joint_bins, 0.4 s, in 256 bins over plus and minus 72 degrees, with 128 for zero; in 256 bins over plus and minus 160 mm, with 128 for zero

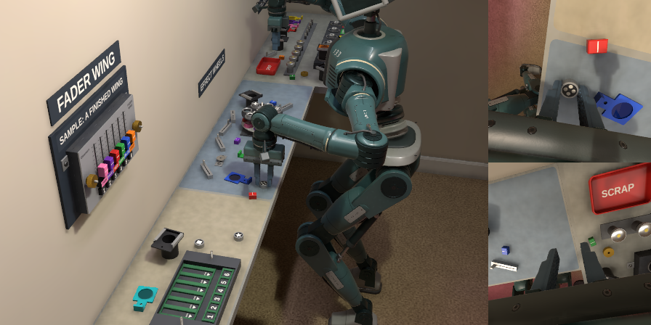R joints 107 62 -83 115 -73 106 -125, 383 -268 1018, -1 0 -100, 0 -100 0, 32. L joints 104 107 -101 124 -92 94 -74, 273 464 880, 0 0 -100, 100 -1 0, 24. Torso joints 314. Base. Camera -32 1954 1885, 20 -83 -53, -97 -24 0

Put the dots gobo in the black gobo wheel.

128 128 128 128 128 128 128 75 133 127 132 128 132 136 128 36 127 128 128 128
